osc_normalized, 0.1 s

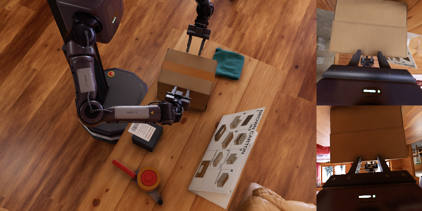R 492 -174 199, 1 85 -53, -100 1 0, 50. L 494 56 199, -1 -85 -53, 100 -1 0, 50. Base. Camera 593 -910 1624, -12 40 -91, 96 28 0

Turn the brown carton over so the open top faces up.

[-0.002, -0.024, 0.000, 0.011, 0.000, 0.010, 0.09, -0.001, 0.028, 0.006, -0.006, 0.001, -0.010, 0.09, 0.000, 0.000, 0.000]
